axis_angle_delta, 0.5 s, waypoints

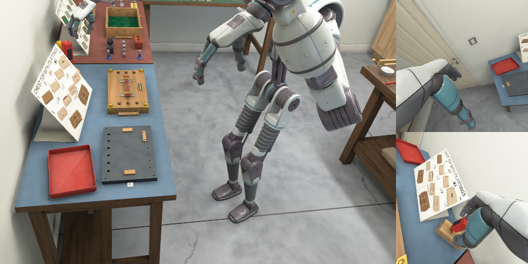R 749 -613 1080, 7 -15 -99, 95 31 2, 58, tips 22 19 153, 30 98 155, 5 97 155. L 645 427 1415, 0 0 -100, -100 0 0, 119, tips 21 14 152, 30 -130 154, 6 -130 154. Base. Camera 1180 1110 1906, -45 -63 -64, -86 51 10

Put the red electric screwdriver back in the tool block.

right position: -4.3 1.7 0.0; rotation: 0.77 0.61 0.21 0.7; gripper: 5.8; thumb: 0.1 -0.1 0.0; index: 0.0 0.1 0.0; middle: 0.0 0.0 0.0
left position: 0.1 0.1 0.0; rotation: 0.10 0.80 0.59 0.2
base: 0.0 0.0 0.0
